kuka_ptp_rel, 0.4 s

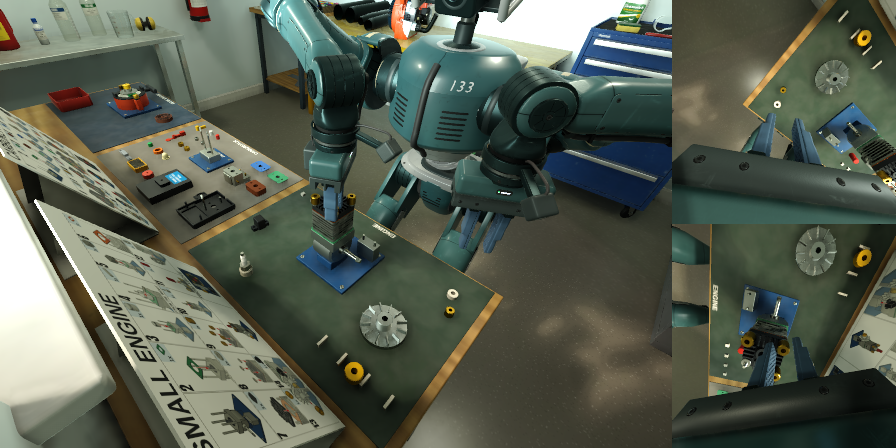R joints 125 3 -115 76 -50 80 125, 463 29 176, 0 0 -100, 89 46 0, 25. L joints 137 55 -120 114 -63 90 80, 386 247 188, -1 0 -100, 47 -88 -1, 25. Torso joints 264. Base. Camera 791 318 528, -56 -49 -67, -67 74 2

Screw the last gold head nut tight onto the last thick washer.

R: PTP_REL {A1 1.23, A2 0.15, A3 0.92, A4 -1.16, A5 0.88, A6 2.10, A7 -0.60}
L: PTP_REL {A1 -1.48, A2 0.82, A3 -0.74, A4 1.14, A5 -1.85, A6 -1.55, A7 0.20}
L: GRIP(27.5)
